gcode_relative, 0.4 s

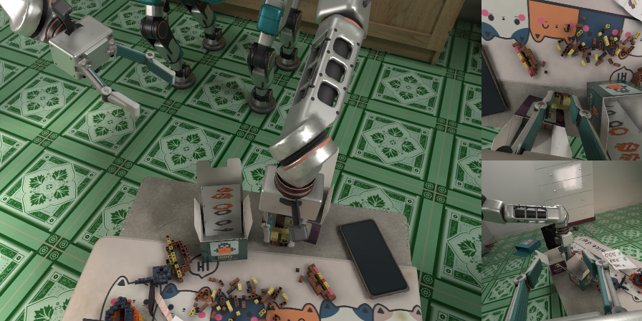R 682 159 296, 10 96 -26, 99 -11 0, 86. L 726 439 58, 1 -5 -100, 23 -97 5, 34. Camera 1101 532 748, -58 -27 -77, -42 91 -1

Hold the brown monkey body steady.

T2 G91 G1 X4.9 Y6.0 Z73.2 A0.4 B1.1 C2.5 S31.8
